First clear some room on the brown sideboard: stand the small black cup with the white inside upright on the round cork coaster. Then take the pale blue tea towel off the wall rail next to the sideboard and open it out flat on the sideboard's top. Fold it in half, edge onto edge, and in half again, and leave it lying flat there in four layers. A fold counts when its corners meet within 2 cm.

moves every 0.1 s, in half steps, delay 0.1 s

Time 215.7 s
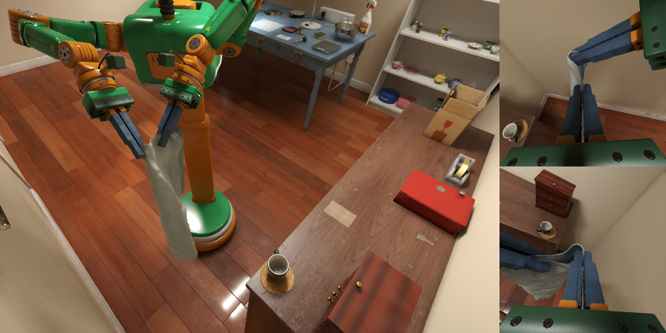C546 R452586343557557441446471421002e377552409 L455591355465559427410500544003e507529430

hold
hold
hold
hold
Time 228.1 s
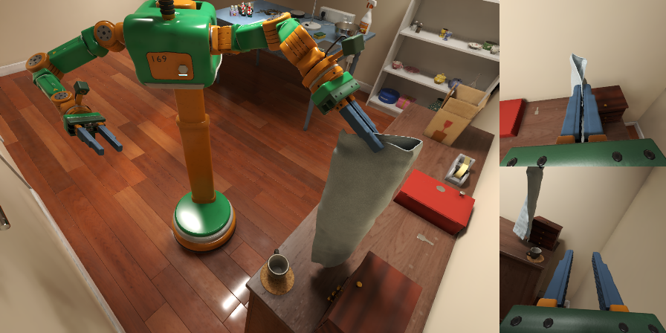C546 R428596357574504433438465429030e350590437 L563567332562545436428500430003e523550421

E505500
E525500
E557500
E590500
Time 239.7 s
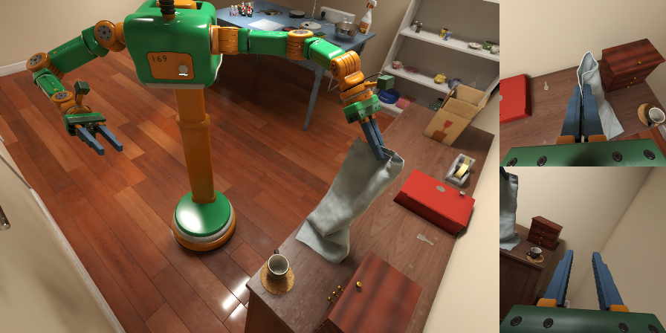C546 R428596357574504433438465429030e350590437 L587598358544565438418500442003e541565442

L511504517499494499500
L522506532500492500500
L531510542500490500500
L534518545499488499500
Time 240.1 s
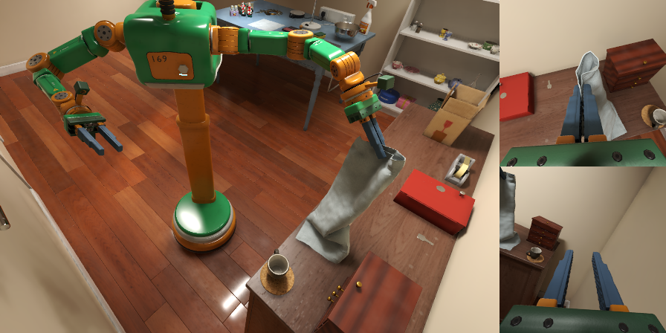C546 R428597357574504433438465429030e350590437 L590599361546565440421500439003e542566445

L531524542497488497500
L527532538499490499500
L524538535499492499500
L523540533499492499500
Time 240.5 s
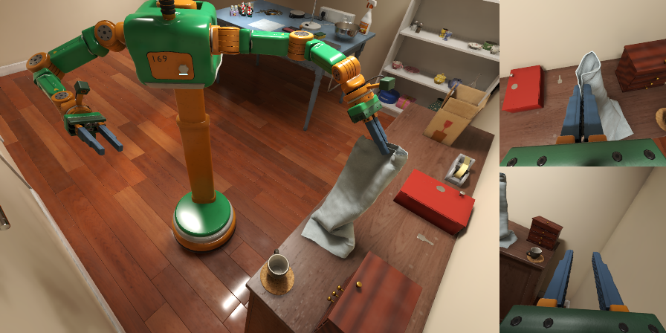C546 R428596357574504433438465429030e350590437 L597605370552564443426500433003e544569451

L523540533499492499500
L522540532499494499500
L522538532497494497500
L520538530497494497500
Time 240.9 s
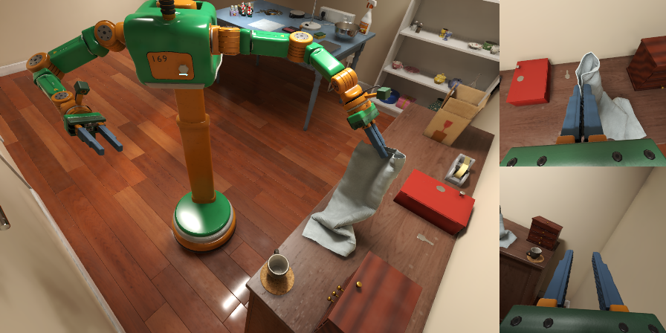C546 R428596357574504433438465429030e350590437 L603614377555562445429500429003e544572454

L517538527497496497500
L517536527497496497500
L519536526497494494500
L518536525497494494500
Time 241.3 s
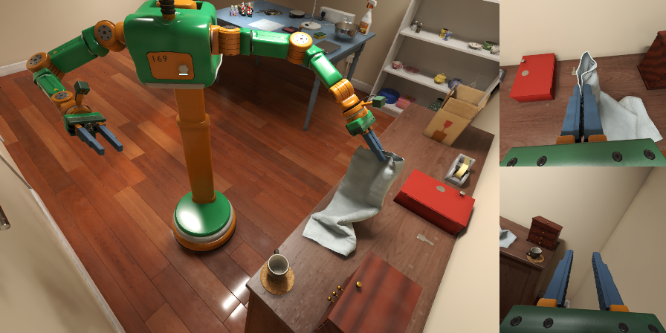C546 R428596357574504433438465429030e350590437 L608623383559559445432500427003e544573456

L516536526497496497500
L516534526497496497500
L513532523497496497500
L509524519499496499500
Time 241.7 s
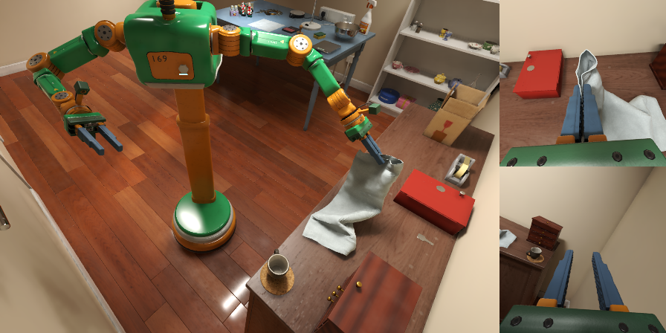C546 R428596357574504433438465429030e350590437 L613631388563556446434500425003e544575454

L504516513
hold
hold
L497498503
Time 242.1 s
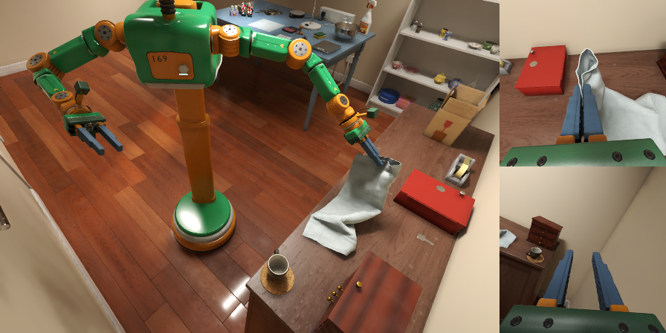C546 R428596357574504433438465429030e350590437 L615636390564555446436500424003e544577452

hold
hold
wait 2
L497498500
hold
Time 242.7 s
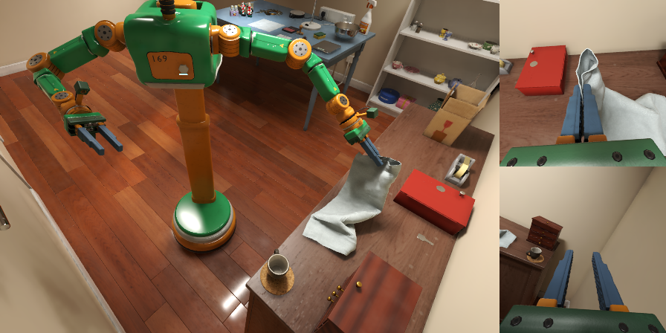C546 R428596357574504433438465429030e350590437 L615635390564555446436500423003e544577453

hold
L496498501
hold
hold
hold
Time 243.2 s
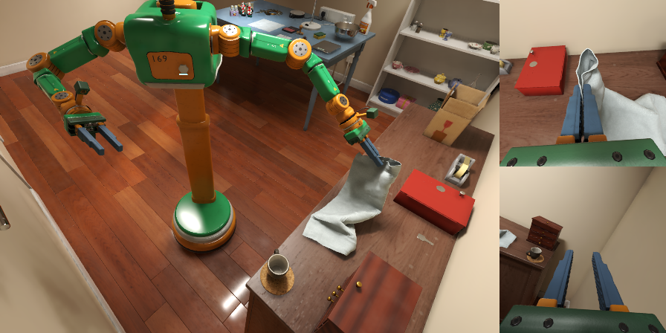C546 R428596357574504433438465429030e350590437 L615635390564555446436500423003e544577452

hold
L499498501499500499500
hold
hold
Le497504503
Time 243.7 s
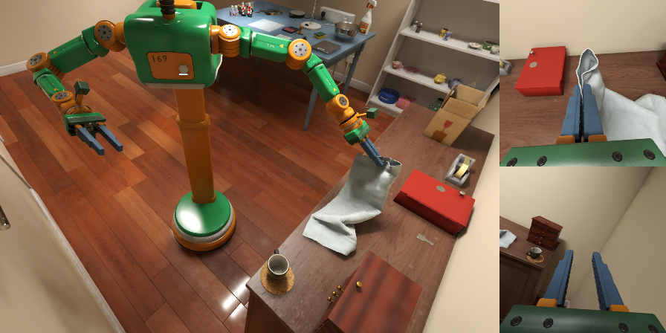C546 R428596357574504433438465429030e350590437 L615635390564554446436500423003e544577452

L499496501e498506504
L499496501e497506503
Le499504501
Le497504500
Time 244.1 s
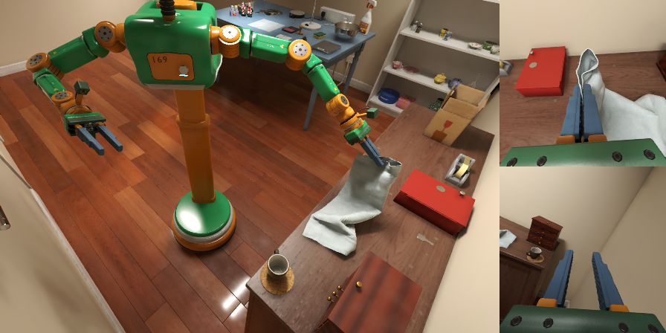C546 R428596357574504433438465429030e350590436 L615635390564555446436500423003e544578453

Re503500500 L497496500e498512507
Re503500500 Le498516507
L499496501499500499500
hold
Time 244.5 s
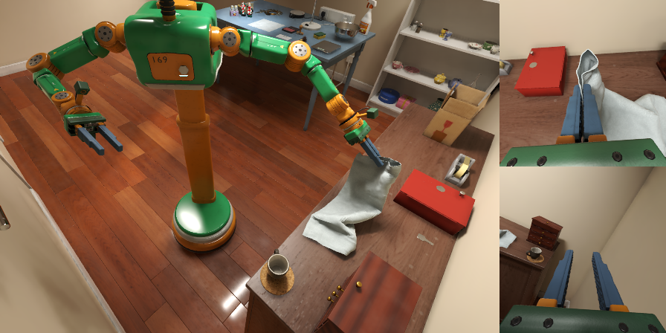C546 R428597357574504433438465429030e350590436 L615636390564555447436500423003e544579454

Le497510500
Re503500497 L496498501e495522510
L496498501e494530514
L500496506499500499500e492532515
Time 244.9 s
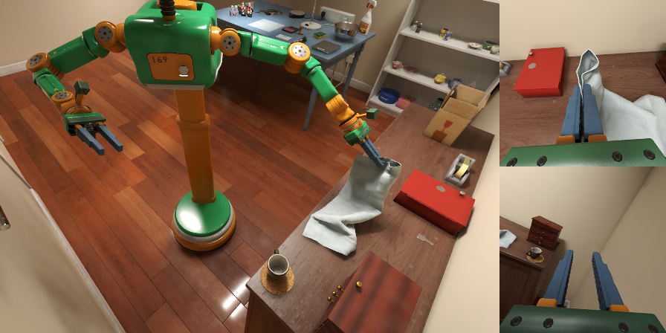C546 R428597357574504433438465429030e350590436 L614636389564555446436500423003e543581455

Le494530508
Le491532505
L499496501e489536502
Le492530500
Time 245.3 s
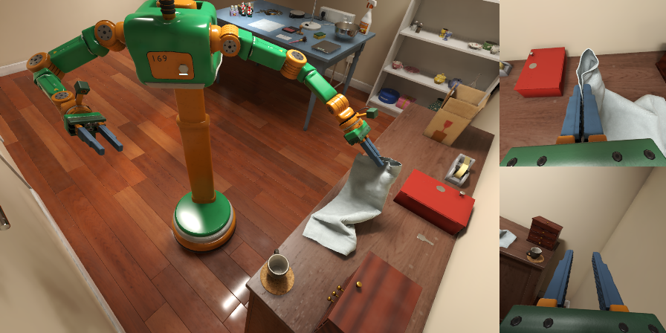C546 R428596357574504433438465429030e351590437 L614636390564555446436500424003e542587457

L499496501
hold
hold
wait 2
R497504503 L497496503
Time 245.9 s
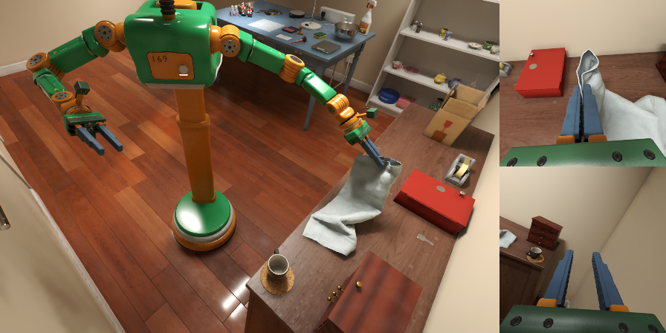C546 R428596357574504433438465429030e350590437 L615636390564554446436500423003e541591457

R497508503
R497510503e501514499 Le501508501
R497512503e501518499 Le503510503
R497516503e501520499 Le504508504
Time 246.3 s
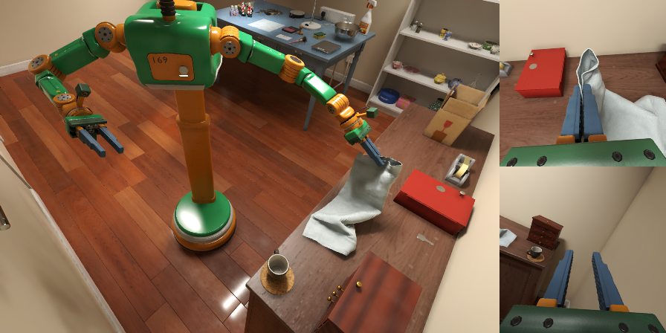C546 R428599357574504433438465429030e351592437 L615635390564555446436500423003e541591458

R497518503e500522497 Le504508504
R497522503e500524497 Le505510506
R497526503e501526499 Le504512504
R497528503499500499500e501528499 Le504514504
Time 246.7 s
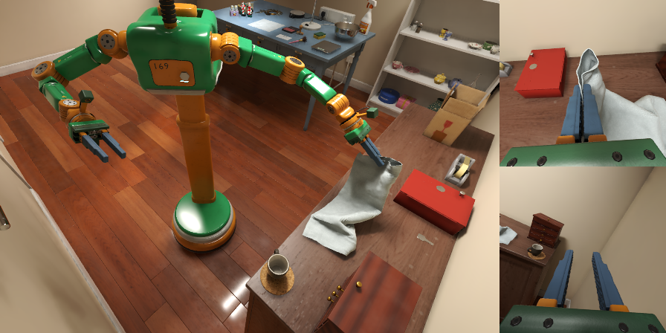C546 R428603357574504433438465429030e351597437 L615635390564555446436500423003e542593459

R497530503e500530497 L497496500e504516504
R496534501e500532497 Le504522504
R496536501e500536497 Le503524506
R497538503e500538497 Le501528504
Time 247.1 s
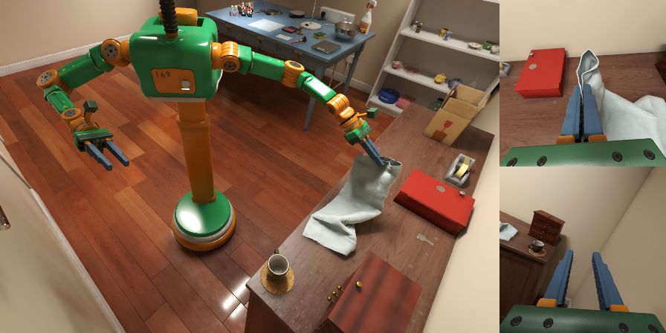C546 R428610357574503433438465430030e351604437 L615635390564555446436500423003e543597460

R498538504e501540499 Le501532501
R499540501e501540499 Le501530501
R499542501e501542499 L497498503e503530500
R497544503e500542500 Le501530499
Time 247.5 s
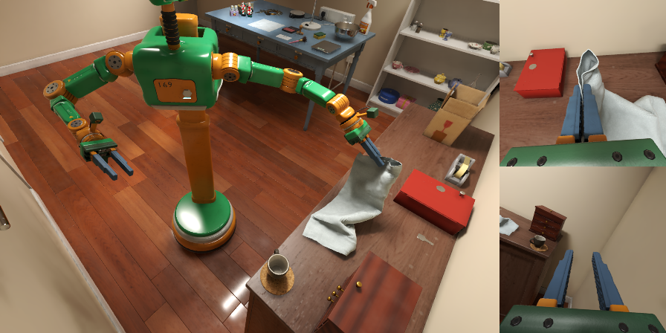C546 R428619357574503433438465430030e351613437 L615635390564555446436500423003e543604461

R497544503e501544501 Le502530496
R497544503e503544500 Le502526496
R497542503e501542499 Le503524494
R497542503e500542500 Le502526493
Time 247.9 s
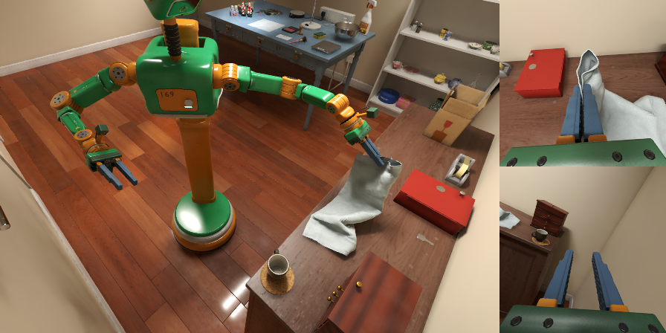C546 R428629357574503433438465430030e351622437 L615635390564555446436500423003e544610461

R497542503e500540500 Le502524493
R497540503e501540499 Le502522493
R497538503e500538497 Le502520493
R499540501e500540497 Le500522492
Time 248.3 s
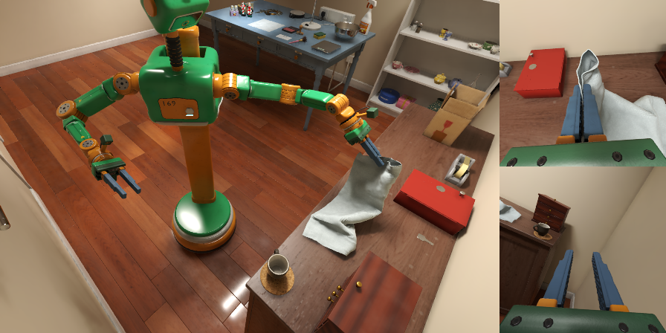C546 R428639357574503433438465430030e351632437 L615635390564555446436499423003e544616459

R499540501e500540497 Le502520490
R497540503e499538499 Le500518492
R497536503e499536499 Le499518490
R497534503e499536499 Le499516490
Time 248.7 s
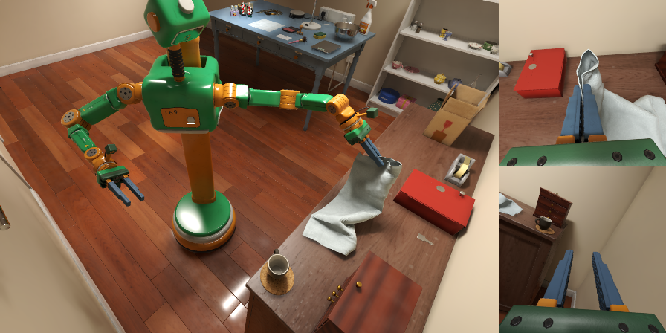C546 R428648357574503433438465430030e351640437 L615635390564555446436500423003e544620458

R497532503e499534499 Le499514490
R499530501e500530497 Le497510491
R499528501e500528497 Le497508491
R499524501e501526499 L499500501e496508493
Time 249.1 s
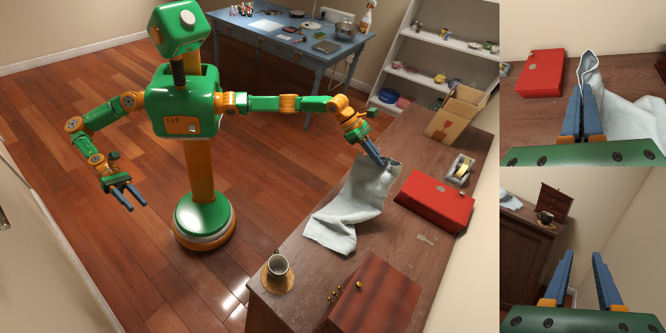C546 R428654357574503433438465430030e351648437 L615635390564555446436499423003e544624456

R497520503e500522500 Le497506494
R497518503e500518500 Le497504494
R499516501e501516499 Le499504496
R499512501e501512499 L497500503e497504497
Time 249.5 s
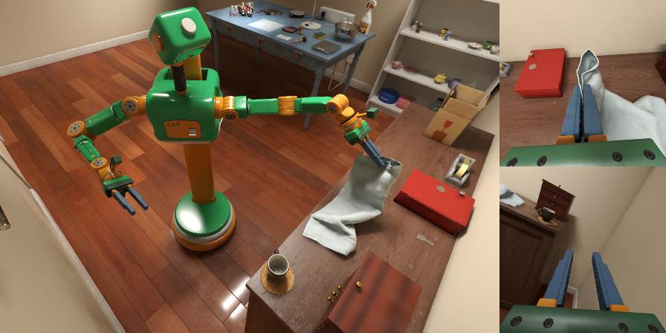C546 R428659357574503433438465430030e351653437 L615635390564555446436499423003e543625454

R497508503e500506497
R497506503e500506500
hold
hold
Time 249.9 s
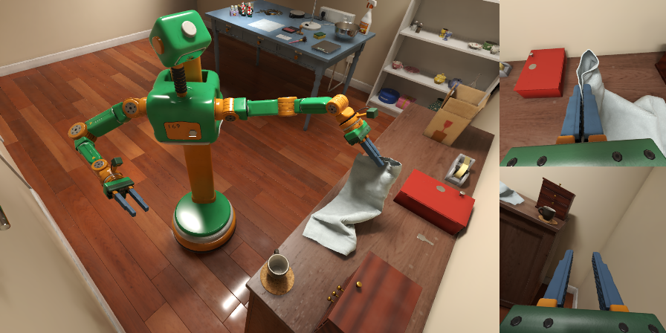C546 R428661357574503433438465430030e351655437 L615635390564555446436499423003e543625454

R499500501
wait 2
E505497
E521487
E537478
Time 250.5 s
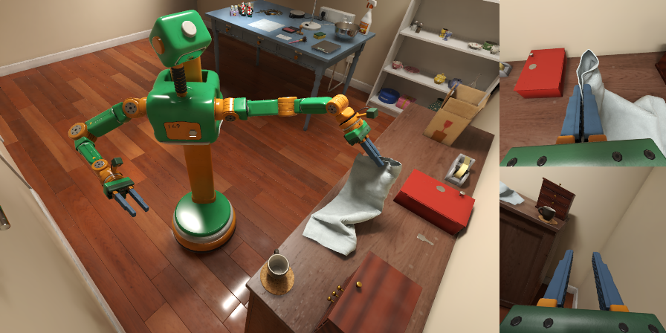C546 R428661357574503433438465430030e351655437 L615635390564555446436499423003e543625454

E540476
hold
hold
hold
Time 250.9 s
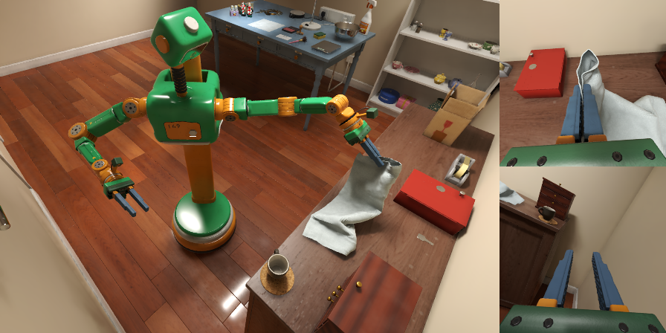C546 R428661357574503433438465430030e351655437 L615635390564555446436499423003e543625454

hold
hold
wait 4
Le499490503
hold
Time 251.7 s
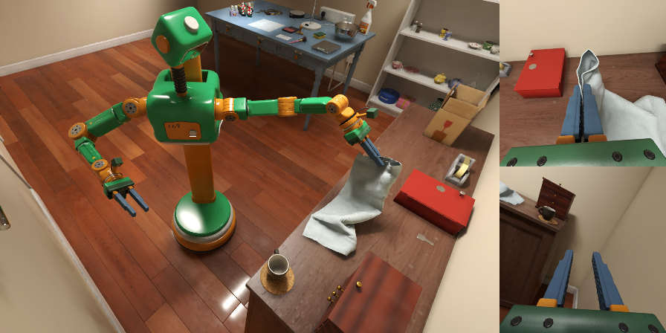C546 R428661357574503433438465430030e351655437 L615636390564555446436500423003e543625454

Le497486507
Le496482508
Le496480508
Le496480505
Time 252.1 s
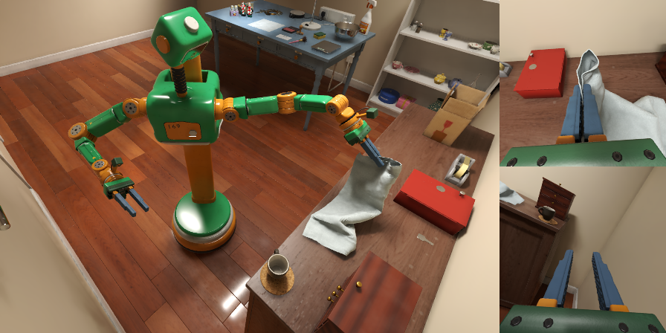C546 R428661357574503433438465430030e351655437 L615635389564554446436500423003e542622455

Le493480504
L499502506
L502506511502498499500e499496506
L506516516502496499500e501502512
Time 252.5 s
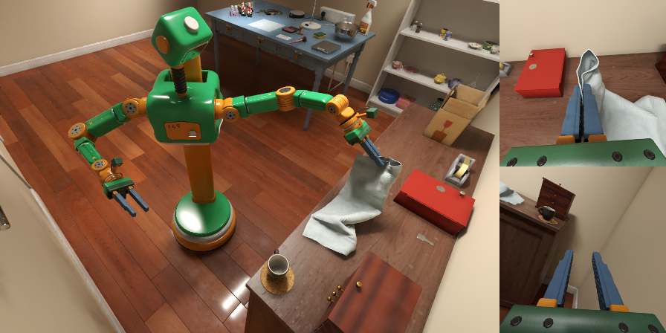C546 R428661357574503433438465430030e351655437 L615636390564554446436500423003e542619456

L512526521500496500500e504514514
L515534526500496500500e507524514
L517538529500494500500
L514538529500492500500
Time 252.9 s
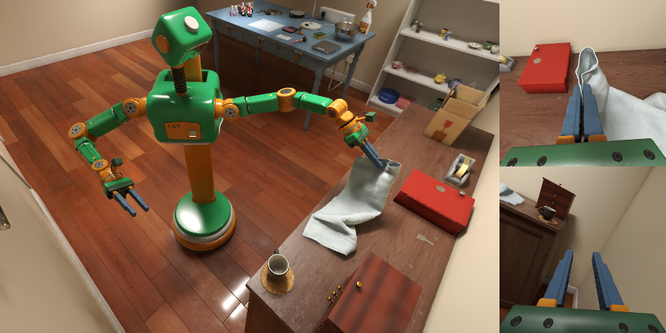C546 R428661357574503433438465430030e351655437 L618642394566554448438500422003e543622459

L514538529502492499500
L515538531503494501500
L514540532501494502500
L514538532500494500500
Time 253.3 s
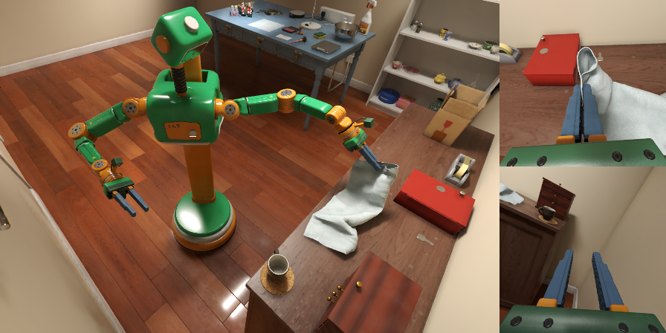C546 R428661357574503433438465430030e351655437 L622651400568554451441500419003e543625463

L515536531502494499500
L514536529503494501500
L516534528501494502500
L516534528500494500500
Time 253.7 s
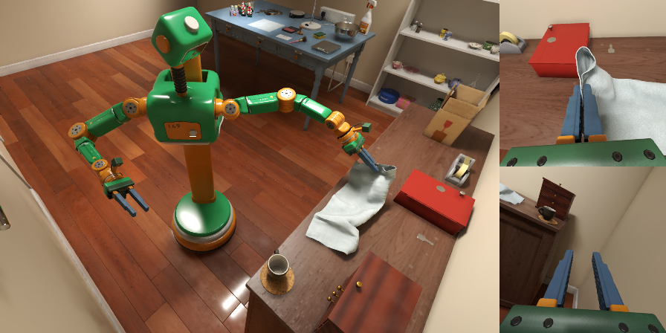C546 R428661357574503433438465430030e351655437 L626659406570554454445500417003e543626465

L516534528500494500500
L514532529500494500500
L513532527502494499500
L514530524
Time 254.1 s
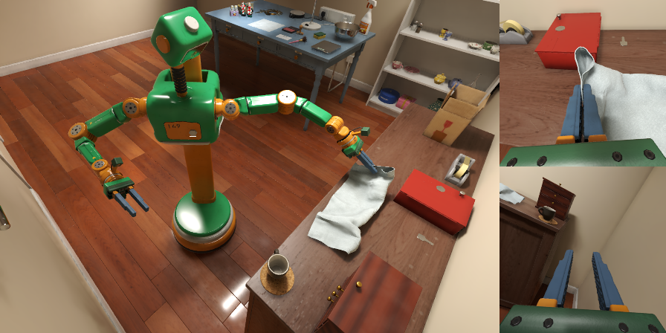C546 R428661357574503433438465430030e351655437 L630667411572554456448500415003e543628465

L512528521500496500500
L509528521500496500500
L509528521500496500500
L509524521500496500500
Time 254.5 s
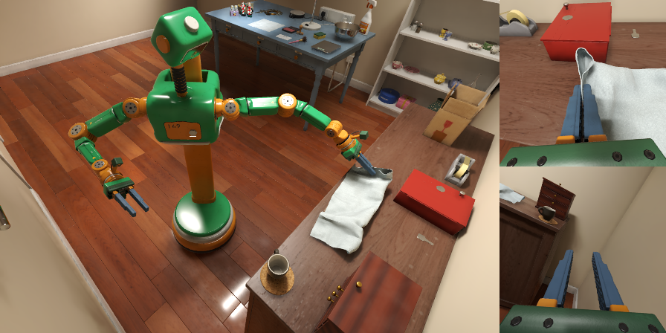C546 R428661357574503433438465430030e351655437 L633674415573554458450500413003e544631464

Re500500500 L507518517499496498500e501528504
Re501500502 L503514512e500532507
Re500500500 L501514509500498500500e499532503
L499514506e497526499
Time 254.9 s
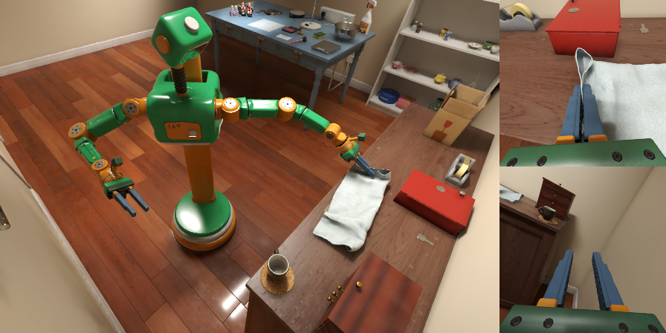C546 R428661357574503433438465430030e351655437 L634678418574553459451500413003e544636464

L498512504e498518497
L499508506500498500500e501510497
L498504504
hold
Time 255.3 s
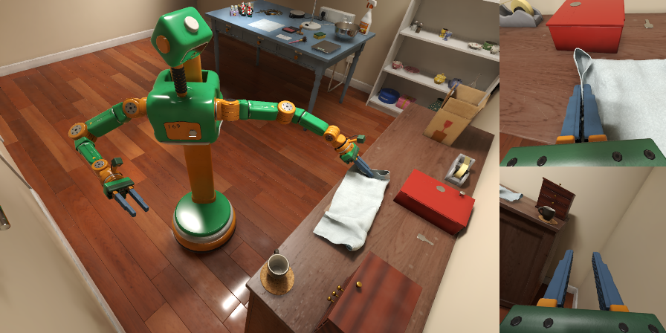C546 R428661357574503433438465430030e351655437 L635680419575552460452501412003e544640465

hold
hold
L499498503498500501510
L501498504497498502506
L502498506494494502511
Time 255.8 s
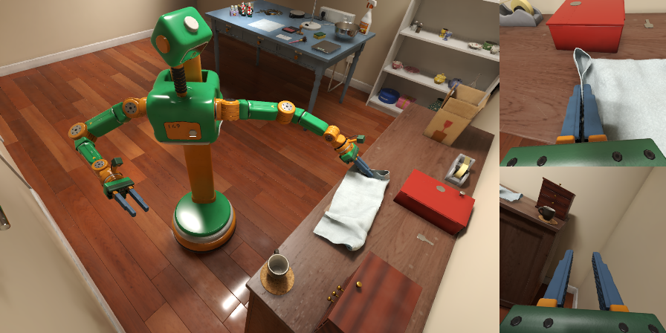C546 R428661357574503433438465430030e351655437 L634680419575553460453500412008e544640464

L504496507489492502500e498510497
L504494509486490504518e501514497
L506496516484490506500e501512497
L509496521486490504503
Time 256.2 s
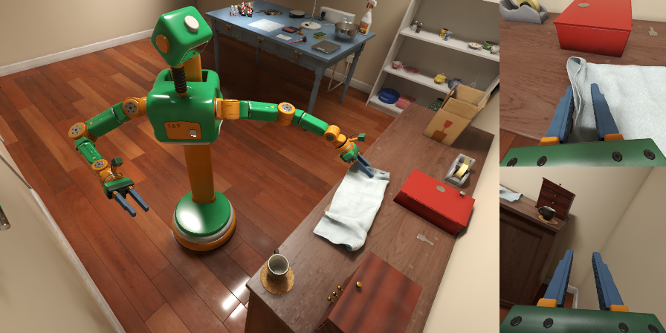C546 R428661357574503433438465430030e351655437 L636680420576552460458492410025e544641464

L510494522485488503500
L509492525486488500500
L509488525487490499500
L505480523490492499500
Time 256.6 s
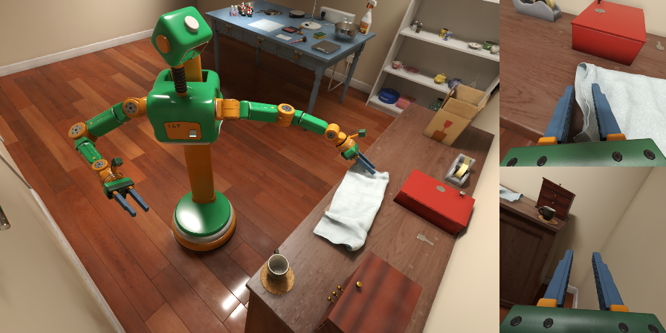C546 R428661357574503433438465430030e351655437 L638679425578549461466481408028e543643465

L498468516496492501500
L492456510498494501505
L482450505503498501500
L472448502506500501504
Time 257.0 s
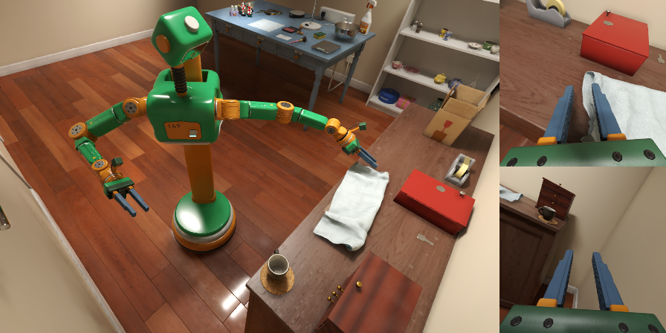C546 R428661357574503433438465430030e351655437 L639673428579548463471477407033e543641469

L467446500508502504500e492496524
L460448498509504506505e497496517
L456448498512504507500e498494511
L458450499512504507503
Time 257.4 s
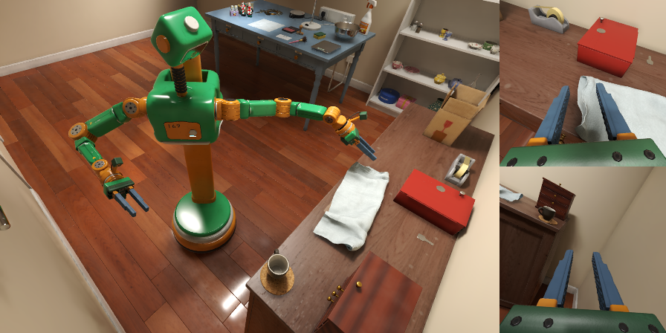C546 R428661357574503433438465430030e351655437 L632661428577553465471481406042e542640474

L466460499509504506500
L474472498507504503500
L484486498
hold
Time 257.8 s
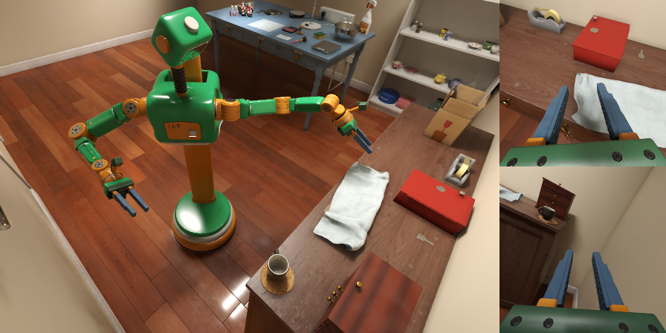C546 R428661357574503433438465430030e351655437 L624652428574559467469487406045e542638475

hold
hold
L498498501
R504500502500500500503
R514502503503498501500
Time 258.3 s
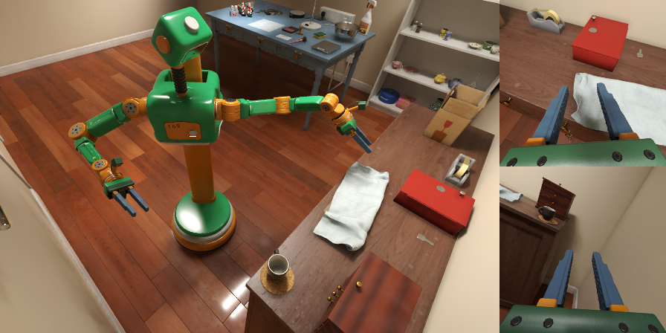C546 R428661357574503433438465430030e351655437 L624652428574559467469487406045e542638475

R530504506504496499507
R550506507506494498500
R566508509507490500510
R576508510510490501500
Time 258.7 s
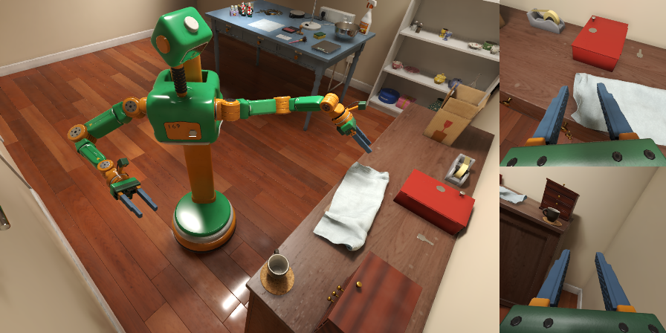C546 R435662357576505435440468427040e353654432 L624652428574559467469487406045e542638475

R580510509512490499510
R582510511510488501500
R582510511510488501510
R582508511512490499500
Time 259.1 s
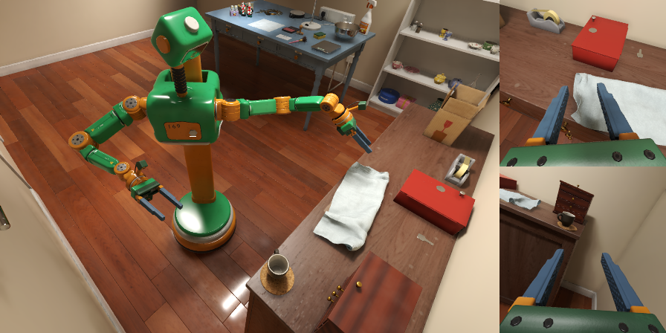C546 R453664359581510442446473420060e360652420 L624652428574559467469487406045e542638475

R582508511512490499507
R580510512510490501500
R582510511510490501503
R582508511510488501500
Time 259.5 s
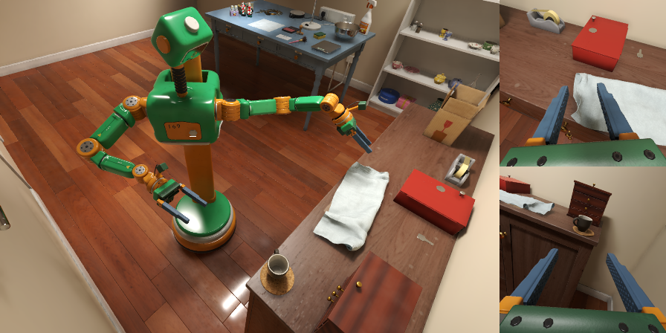C546 R472666361585515449453480414077e373651410 L624652428574559467469487406045e542638475

R582508511512488499500
R582508511512490499500
R582508511510490501500
R580508512512490499500
